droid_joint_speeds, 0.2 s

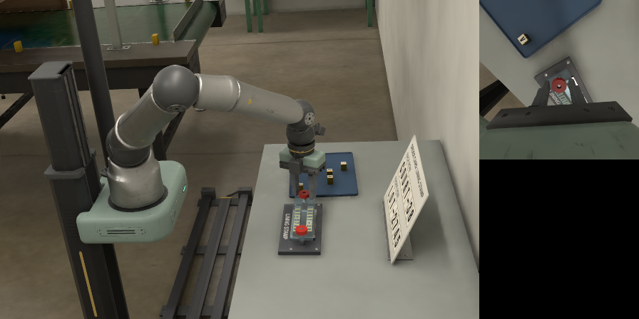R joints 53 50 71 115 -57 60 -19, 496 -12 64, 0 0 -100, 90 -43 0, 37. Torso joints 465. Base. Camera 596 -1552 977, -15 87 -46, 99 12 -9

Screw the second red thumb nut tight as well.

[0.14, 0.31, 0.32, 0.00, -0.28, 0.30, -1.75, 0.66, -0.003, 0.000, 0.000, 0.00]
